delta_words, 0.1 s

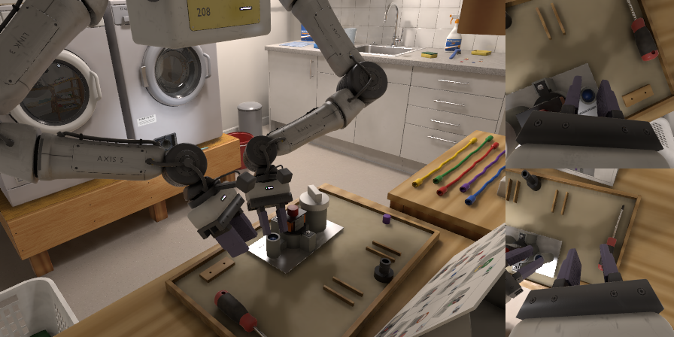R -36 408 544, 56 80 -22, -35 -1 -94, 34. L 30 474 675, 16 77 -62, -97 0 -24, 28. Base. Camera 570, -2 43 90, 100 4 0

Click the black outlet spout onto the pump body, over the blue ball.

R right 1 L right 32 up 17 near 10 cw 1 open 8 B500500500
